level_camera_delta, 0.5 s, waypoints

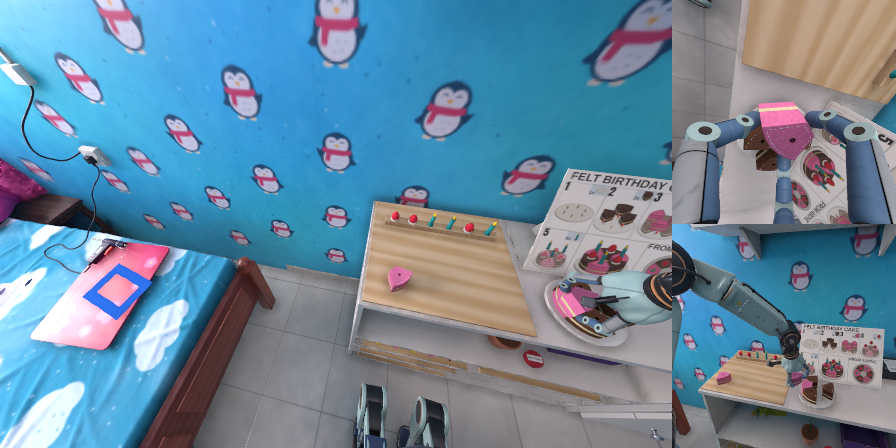R 555 495 189, 12 96 27, 39 -29 87, 55, tips 0 -36 146, 31 17 146, -30 17 146. Base. Camera 615, 0 77 64, 100 0 0

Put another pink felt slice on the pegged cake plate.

R622510463501532498485t500504499i496497499m503497499 B500500500
